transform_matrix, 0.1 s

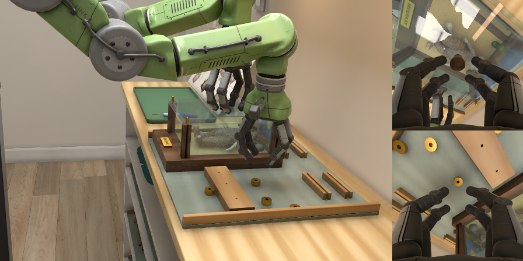R 491 -159 73, 3 4 -100, -77 64 0, 28, tips 18 -21 146, 18 22 146, -18 22 147, -18 -22 147. L 460 -4 137, 1 -5 -100, 87 50 -2, 40, tips 19 30 146, 18 -26 146, -18 -23 147, -18 22 146. Base. Camera 108 -1015 455, 25 91 -34, 97 -24 7
right matrix: -0.642 -0.766 0.031 0.491 -0.765 0.643 0.042 -0.159 -0.052 0.004 -0.999 0.073; gripper: 0.028; thumb: 0.018 -0.021 0.146; index: 0.018 0.022 0.146; middle: -0.018 0.022 0.147; ring: -0.018 -0.022 0.147
left matrix: -0.499 0.867 0.014 0.460 0.865 0.499 -0.055 -0.004 -0.054 -0.015 -0.998 0.137; gripper: 0.040; thumb: 0.019 0.030 0.146; index: 0.018 -0.026 0.146; middle: -0.018 -0.023 0.147; ring: -0.018 0.022 0.146
base: 0.000 0.000 0.000

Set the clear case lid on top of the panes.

right matrix: -0.642 -0.766 0.030 0.491 -0.765 0.643 0.041 -0.159 -0.051 0.003 -0.999 0.073; thumb: 0.018 -0.022 0.146; ring: -0.018 -0.021 0.147
left matrix: -0.498 0.867 0.013 0.460 0.865 0.498 -0.055 -0.004 -0.055 -0.016 -0.998 0.136; gripper: 0.036; thumb: 0.019 0.027 0.147; index: 0.018 -0.024 0.146; middle: -0.018 -0.024 0.147; ring: -0.018 0.024 0.147
